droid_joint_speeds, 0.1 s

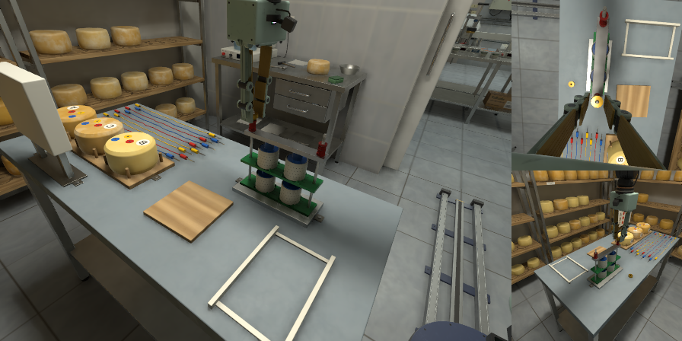R joints -12 41 82 0 56 -164, 889 186 248, 0 0 -100, 6 100 0, 38. Torso joints 164. Base. Camera 529 717 496, 45 -70 -56, -82 -57 6

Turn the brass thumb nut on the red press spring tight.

[0.00, 0.00, 0.00, 0.00, 0.00, 0.01, 0.87, 0.000, 0.000, 0.000, 0.00]
